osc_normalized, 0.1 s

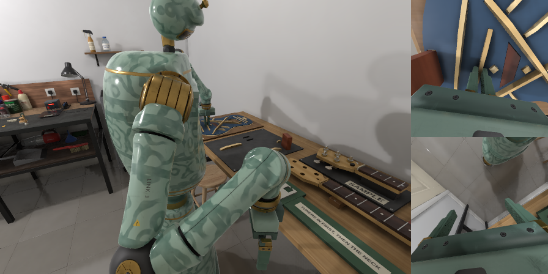R 241 -361 86, -1 1 -100, 18 98 1, 110. L 215 577 27, 0 0 -100, 99 13 0, 8. Base. Camera 101 -662 511, 7 90 -42, 99 -10 -4

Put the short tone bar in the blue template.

[0.000, 0.000, 0.000, 0.000, 0.000, 0.000, -1.00, 0.000, 0.000, 0.000, 0.000, 0.000, 0.000, 0.60, 0.000, 0.000, 0.000]
